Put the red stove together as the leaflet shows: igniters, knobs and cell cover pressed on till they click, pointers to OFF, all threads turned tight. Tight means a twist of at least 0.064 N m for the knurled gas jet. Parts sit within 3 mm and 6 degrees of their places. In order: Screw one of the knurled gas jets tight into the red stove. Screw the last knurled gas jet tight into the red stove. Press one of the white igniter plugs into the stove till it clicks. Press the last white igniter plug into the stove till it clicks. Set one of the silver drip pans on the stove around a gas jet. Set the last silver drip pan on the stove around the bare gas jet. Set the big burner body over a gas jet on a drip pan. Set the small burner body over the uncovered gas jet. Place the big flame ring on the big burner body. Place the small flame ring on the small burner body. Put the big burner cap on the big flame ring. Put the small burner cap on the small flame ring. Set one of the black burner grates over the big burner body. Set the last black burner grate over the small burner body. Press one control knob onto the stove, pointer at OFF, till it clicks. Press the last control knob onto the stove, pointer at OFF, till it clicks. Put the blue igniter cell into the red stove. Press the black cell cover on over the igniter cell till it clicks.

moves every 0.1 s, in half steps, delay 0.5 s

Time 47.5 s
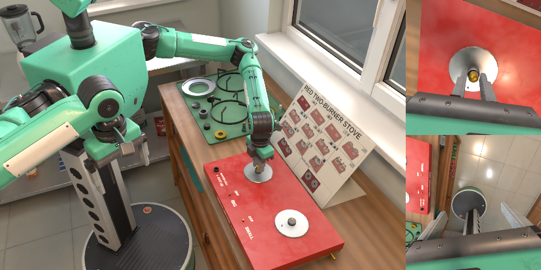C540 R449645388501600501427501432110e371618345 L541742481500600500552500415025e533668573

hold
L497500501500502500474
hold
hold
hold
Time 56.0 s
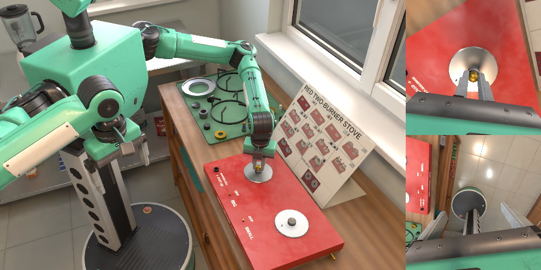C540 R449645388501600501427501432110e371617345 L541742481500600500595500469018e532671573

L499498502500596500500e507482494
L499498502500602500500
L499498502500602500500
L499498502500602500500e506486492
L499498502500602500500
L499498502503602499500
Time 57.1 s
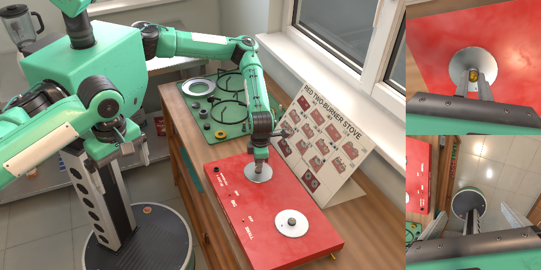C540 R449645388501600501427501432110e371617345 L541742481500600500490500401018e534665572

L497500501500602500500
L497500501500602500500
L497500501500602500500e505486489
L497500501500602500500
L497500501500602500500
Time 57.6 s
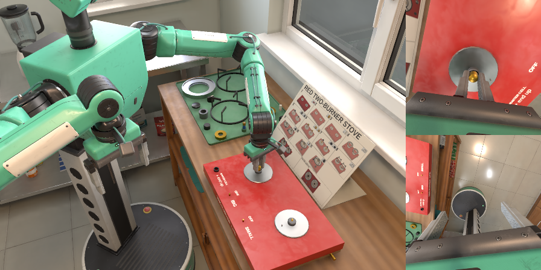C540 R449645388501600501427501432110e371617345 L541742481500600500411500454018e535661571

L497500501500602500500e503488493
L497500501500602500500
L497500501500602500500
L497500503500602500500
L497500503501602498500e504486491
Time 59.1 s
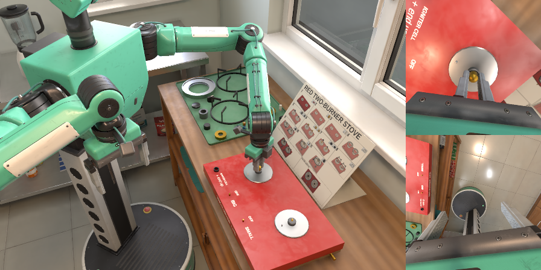C540 R449645388501600501427501432110e371618345 L541742481501600500577500564018e537651568

hold
L499498502
hold
hold
hold
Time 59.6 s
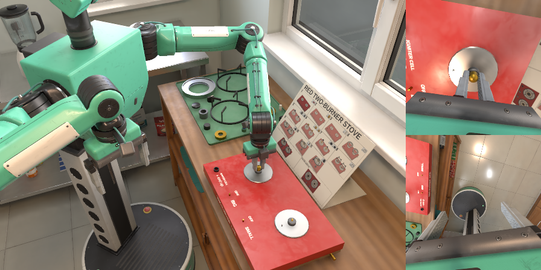C540 R449645388501600501427501432110e371618345 L541742481501600500596499528018e538650568

L499498502500500500510
L499498502500500500507
hold
L497498501500472500500
L497500503500430500500
L497500503500404500500
L499498502498400499500e499510497
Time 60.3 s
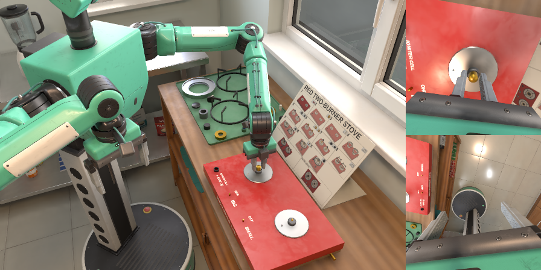C540 R449645388501600501427501432110e371618345 L541742481500600500596500528026e538650568

L500498500498398499500
L497498501500396500500
L497498501500396500500e499510497
L500498500498398499500
L500498500500398500500
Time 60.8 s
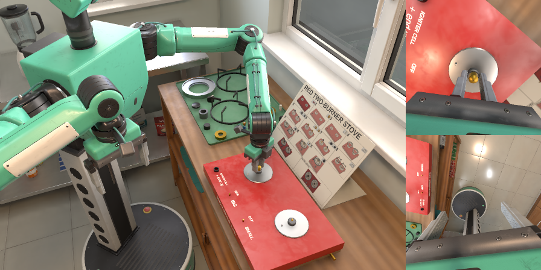C540 R449645388501600501427501432110e371618345 L541742481500600500568500574025e537652568

L499500502500398500500
L499498502500398500500e498510499
L499498502500398500500
L499498502498396499500
L499500502500396500500e498512499
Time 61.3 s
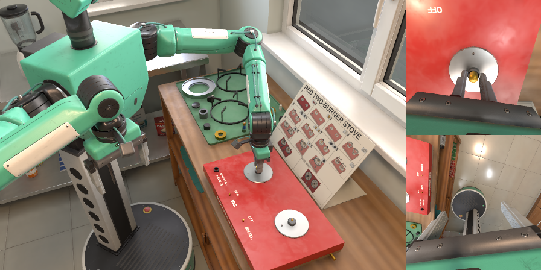C540 R449645388501600501427501432110e371618345 L541742481500600500477500597025e537654569

L499498502500398500500
L499498502500398500500
L499500502500396500500
L499498502499398497500e497512501
L499498502498398499500
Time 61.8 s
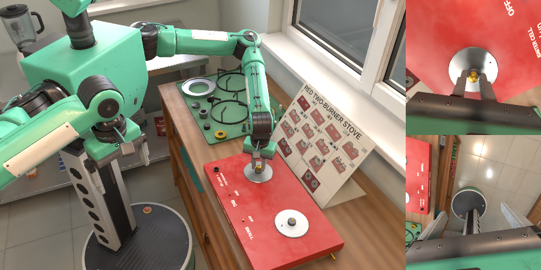C540 R449645388501600501427501432110e371617345 L541742481500600500406500534025e536658570

L499498502498398499500
L499500502500410500500e497510501
L499500502500432500500
L499498502500458500500
L497498501500484500500
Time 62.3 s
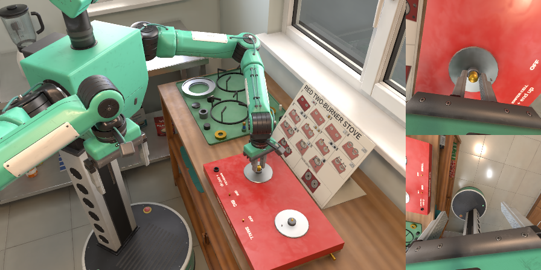C540 R449645388501600501427501432110e371618345 L541742481501600500419501441025e535662571

hold
L499498502500500500475
hold
hold
hold
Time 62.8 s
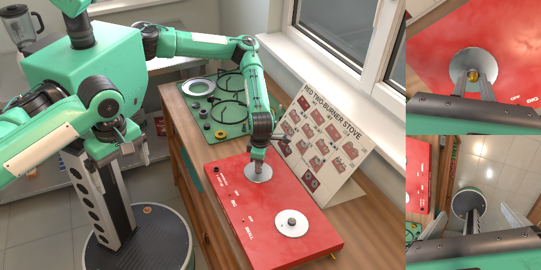C540 R449645388501600501427501432110e371618345 L541742481500600500470500405025e534664572

hold
L499498502500526500500
L499498502500566500500
L497498501500590500500e505484494
L497498501500598500500
L497498501500598500500
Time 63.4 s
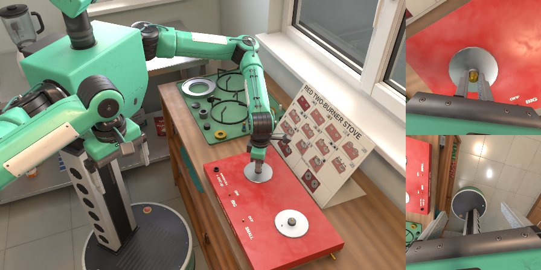C540 R449645388501600501427501432110e371618345 L541742481500600500470501404018e534664572

L497498501500598500500
L497498501502598501500e506482492
L497498501502598501500
L497498501500598500500
L497498501500598500500
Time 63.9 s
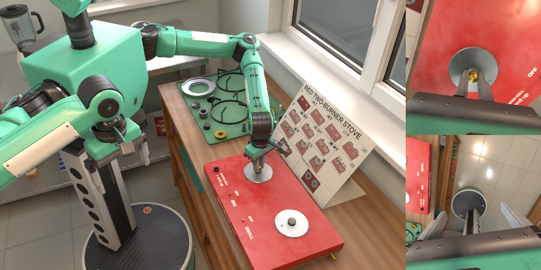C540 R449645388501600501427501432110e371617345 L541742481501600500416500446018e535662571

L497498501500586500500e503490493
L497498501500566500500
L497498501502554501500
L497498501502548501500
L498498504500544500500
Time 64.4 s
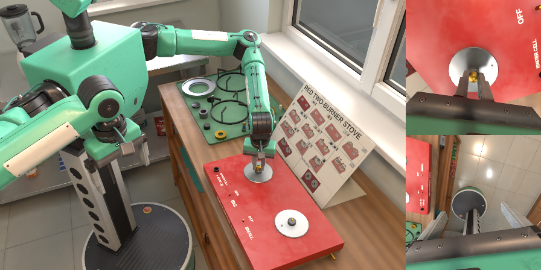C540 R449645388501600501427501432110e371618345 L541742481500600500407500536018e536658570

L498498504498544499500
L499498502500544500500e502490495
L499498502500544500500
L499498502500532500500
L499498502500514500500
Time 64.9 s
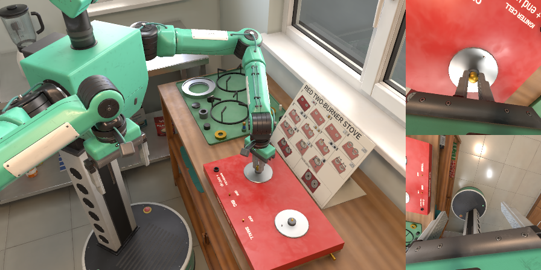C540 R449645388501600501427501432110e371618345 L541742481500600501441500581018e536657569

L499498502500504500500
hold
L499498502500502500510
L499498502500500500509
hold
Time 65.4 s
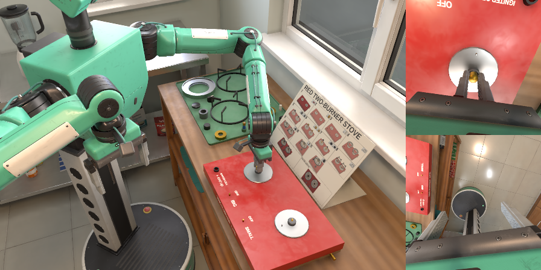C540 R449645388501600501427501432110e371617345 L541742481500600500472500596018e537655569

L497484501
L497462503500500500507
L500448520500494500500
L502446543500482500500
L507462562500470500500
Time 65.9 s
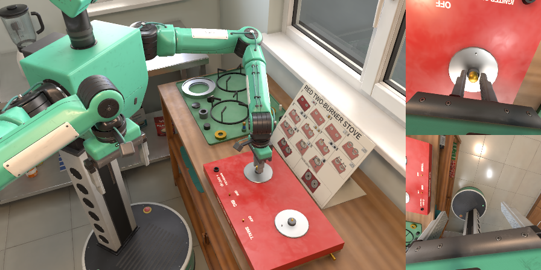C540 R449645388501600501427501432110e371617345 L541742481500600500473500596026e537655569

L509486572500466500500e483486565
L510502575500464500500e480494563
L510506575500464500500e476498562
L510508575500464500500e474496561
L512506576500464500500
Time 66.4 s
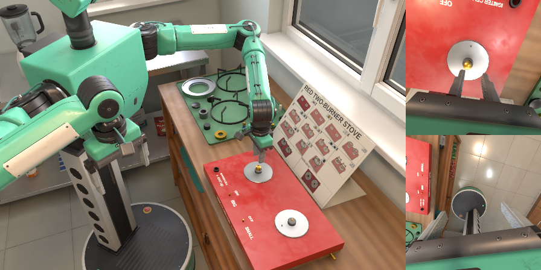C540 R449645388501600501427501432110e371617345 L541731487500600500464500593033e536650575

L512506576500466500500
L512506576500464500500
L512506574500464500500
L515504573500464500500
L515504573500466500500
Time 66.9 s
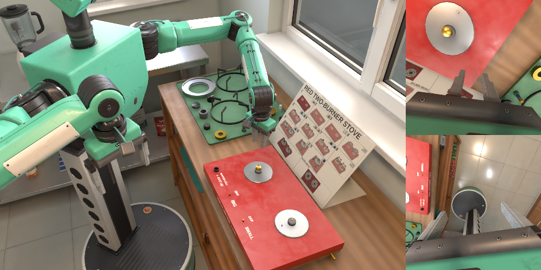C540 R449645388501600501427501432110e371617345 L545732507500600500434500576033e530648594

L515506573500466500500
L518506572500464500500
L519504570500464500500
L520506571500464500500
L522506572500464500500
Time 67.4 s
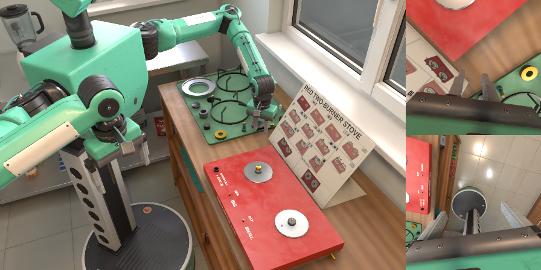C540 R449645388501600501427501432110e371618345 L549734528500600500413500549033e520648610

L524504568500466500500
L528504568500464500500
L533508568500464500500
L534514566500464500500
L534530555501468498500e506498496
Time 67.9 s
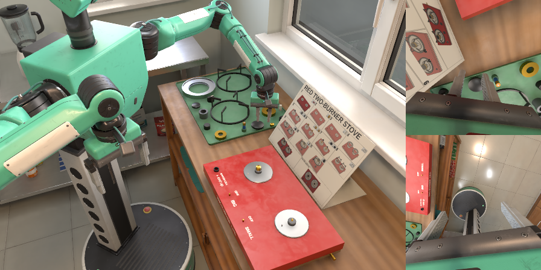C540 R449645388501600501427501432110e371618345 L555736548500600500401500516033e510646622

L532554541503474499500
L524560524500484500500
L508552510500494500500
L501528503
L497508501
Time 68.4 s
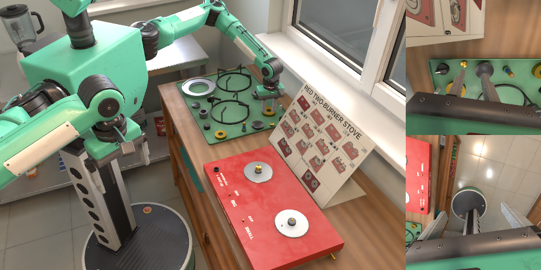C540 R449645389501600501427501432110e371618345 L564740566500600499402500482033e504645628

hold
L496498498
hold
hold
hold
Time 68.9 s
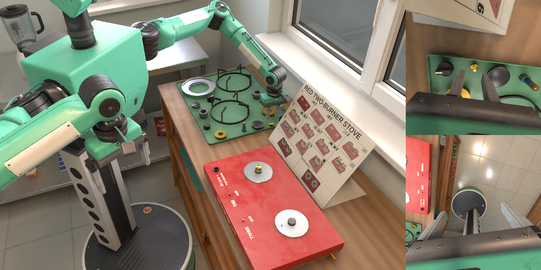C540 R449645389501600501427501432110e371618345 L568752571500600500404500473033e508648624

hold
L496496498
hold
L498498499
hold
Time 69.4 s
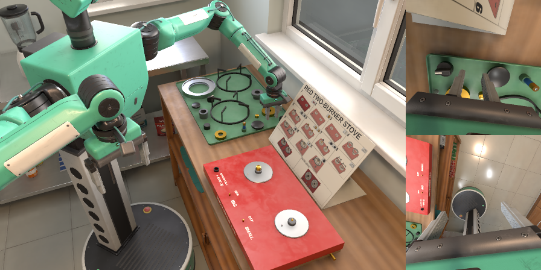C540 R449645389501600501427501432110e371618345 L568752571500600500404500473033e508648624

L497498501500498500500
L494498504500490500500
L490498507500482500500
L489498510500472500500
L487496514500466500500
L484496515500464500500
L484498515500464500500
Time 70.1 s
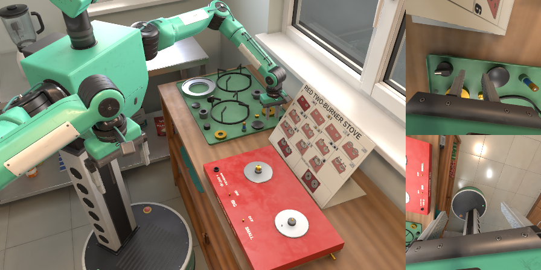C540 R449645389501600501427501432110e371618345 L568752571500600500404500472033e508648624

L484498515500462500500
L484498515500462500500
L484498515500464500500
L484498515500464500500
L484498515500464500500
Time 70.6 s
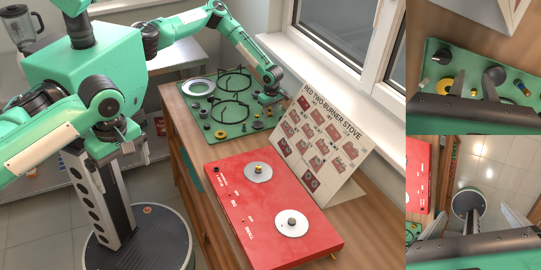C540 R449645389501600501427501432110e371618345 L565752574500600500415500448033e505647626

L484498515500464500500
L484496515500464500500
L484496515500464500500
L484498515500462500500
L484498515500464500500
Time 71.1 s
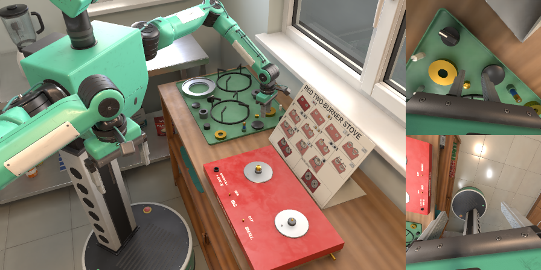C540 R449645389501600501427501432110e371618345 L561752578500600500438500421033e502646629

L486498516500464500500
L486498516500464500500
L485498513500466500500
L485498513501468498500
L489498510501474498500
